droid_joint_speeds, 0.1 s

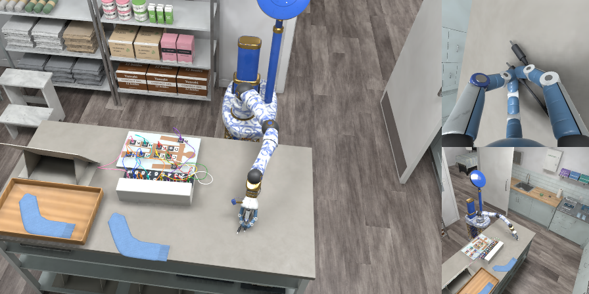R joints -35 86 -82 53 94 42 164, 852 80 18, 70 -8 -71, -70 10 -70, 1, tips 0 -6 144, 9 1 145, -10 1 145. Torso joints 488. Base. Camera 1854 46 1796, -64 -6 -76, -12 99 1

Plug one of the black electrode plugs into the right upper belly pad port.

[0.02, -0.06, -0.03, -0.05, -0.08, 0.06, 0.06, 0.87, 0.000, 0.000, 0.000, 0.000, 0.005, 0.012, 0.000, -0.003, 0.013, 0.001, 0.000, 0.000, 0.00]
